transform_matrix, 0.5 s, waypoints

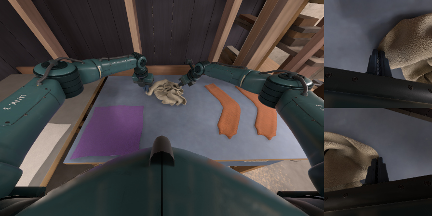R 686 -125 798, 46 35 -82, 59 -81 -1, 3. L 630 97 797, 15 -7 -99, -24 -97 3, 4. Base. Head 0 50. Camera 105 0 1245, 64 0 -76, 0 -100 0
right matrix: 0.665 0.590 0.458 0.686 0.477 -0.807 0.348 -0.125 0.574 -0.013 -0.818 0.798; gripper: 0.003
left matrix: 0.959 -0.237 0.154 0.630 -0.229 -0.971 -0.068 0.097 0.166 0.030 -0.986 0.797; gripper: 0.004
base: 0.000 0.000 0.000
head: 0.000 0.873

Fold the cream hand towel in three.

right matrix: 0.601 0.673 0.430 0.673 0.547 -0.739 0.393 -0.137 0.583 -0.001 -0.813 0.852; gripper: 0.000
left matrix: 0.904 -0.378 0.198 0.624 -0.358 -0.925 -0.132 0.092 0.233 0.048 -0.971 0.855; gripper: 0.000
